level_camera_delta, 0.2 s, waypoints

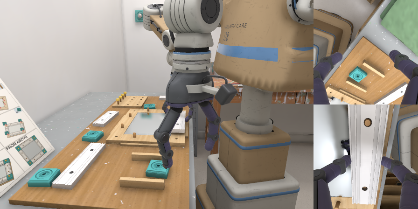R 77 322 819, 0 100 0, 99 0 -14, 46, tips 0 -31 146, 0 32 146. L 54 204 354, 0 100 1, -84 0 -54, 80, tips 0 48 146, 0 -48 146. Base. Camera 374, -1 30 95, 100 3 0

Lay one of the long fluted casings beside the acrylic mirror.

R500504500500500500486t500504499i500493499 L500500500500500500501t500500500i500500500
